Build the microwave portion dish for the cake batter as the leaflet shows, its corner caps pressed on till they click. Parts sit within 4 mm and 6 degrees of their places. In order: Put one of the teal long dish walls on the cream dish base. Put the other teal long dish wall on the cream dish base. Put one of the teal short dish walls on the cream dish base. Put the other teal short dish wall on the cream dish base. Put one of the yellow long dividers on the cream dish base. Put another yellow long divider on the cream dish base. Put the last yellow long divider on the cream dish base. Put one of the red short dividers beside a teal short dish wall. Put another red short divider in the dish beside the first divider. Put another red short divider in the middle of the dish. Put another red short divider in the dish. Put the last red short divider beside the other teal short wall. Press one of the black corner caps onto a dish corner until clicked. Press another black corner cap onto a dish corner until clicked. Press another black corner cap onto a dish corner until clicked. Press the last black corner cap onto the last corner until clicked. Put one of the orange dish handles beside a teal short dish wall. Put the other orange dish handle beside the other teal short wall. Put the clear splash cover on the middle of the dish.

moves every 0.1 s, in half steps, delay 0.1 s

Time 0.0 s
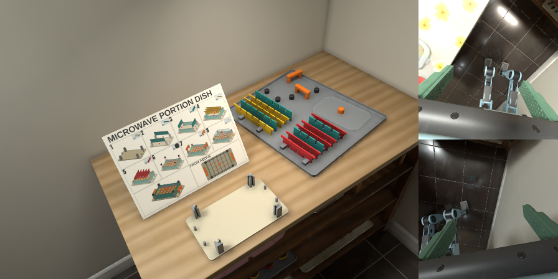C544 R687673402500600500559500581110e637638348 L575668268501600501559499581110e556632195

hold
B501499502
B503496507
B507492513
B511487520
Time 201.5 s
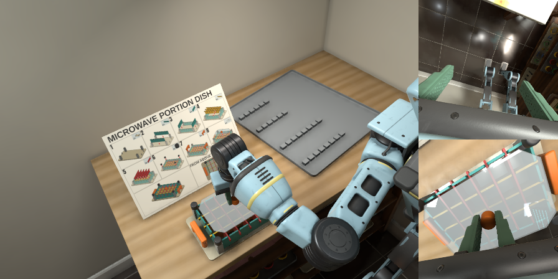C544 R492706390500600501597500526023e542671335 L597668262500600501441499580110e661632222

R500524500e502528502
R500520500
R500514502
R500510500
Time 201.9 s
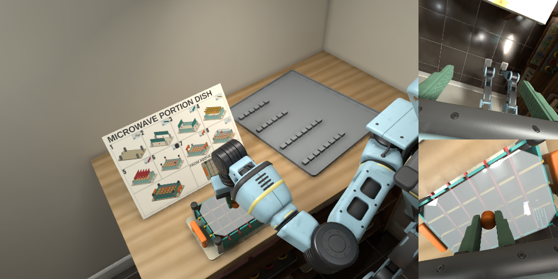C544 R492711390500600502597499526023e542676335 L597668262500600501441499580110e661631222

R500510500
R500510500
R500510500
R500510500
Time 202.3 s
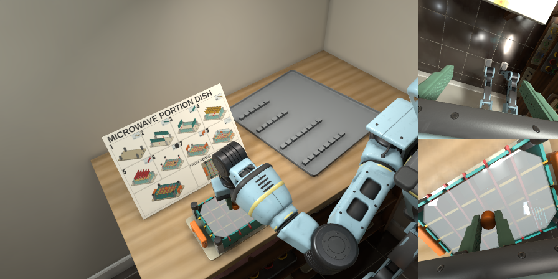C544 R492713390500600502597499526023e542677335 L597668262500600501441499580110e661631222

R500508500
hold
hold
R500500500
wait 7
R500500500500500500515
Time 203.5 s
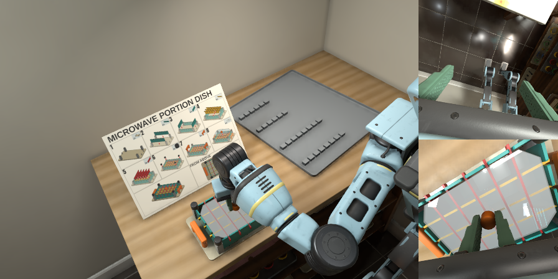C544 R492713390500600502597499526023e543678335 L597668262500600501441499580110e661631222

hold
hold
hold
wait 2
R500488500
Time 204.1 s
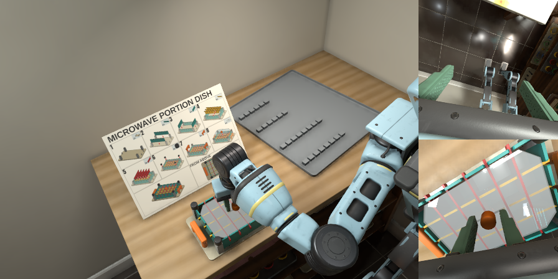C544 R492713390500600502597499526038e543678335 L597668262500600501441499580110e661631222

R500470500
R502440500
R502414500e490434503
R500402500e496414500
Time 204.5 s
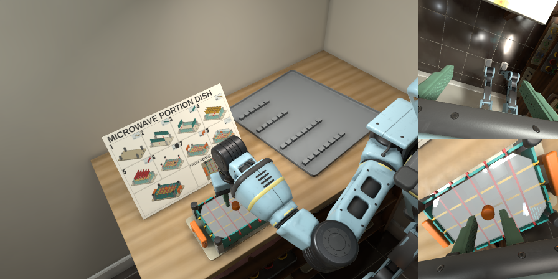C544 R492704390500600502597499526038e542674335 L597668262500600501441499580110e661631222

R502406500e495428506
R502428500e495452508
R500458502e500466504
R498480500e502476502
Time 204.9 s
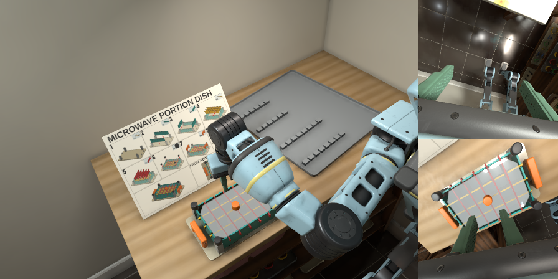C544 R492686390500600502597500526038e541660336 L597668262500600501441499580110e661632222

Re502490500
hold
hold
hold
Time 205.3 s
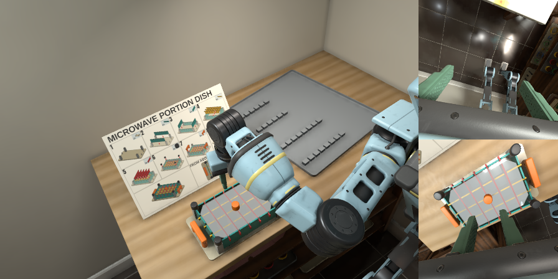C544 R492685390500600502597499526038e541656336 L597668262500600501441499580110e661631222

hold
hold
hold
hold
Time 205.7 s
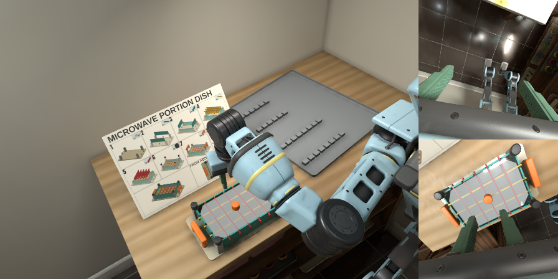C544 R492685390500600502597499526038e541656336 L597668262500600501441499580110e661631222

hold
hold
hold
hold
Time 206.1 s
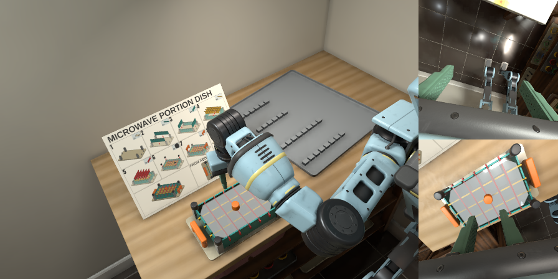C544 R492685390500600502597499526038e541656336 L597668262500600501441499580110e661631222

done
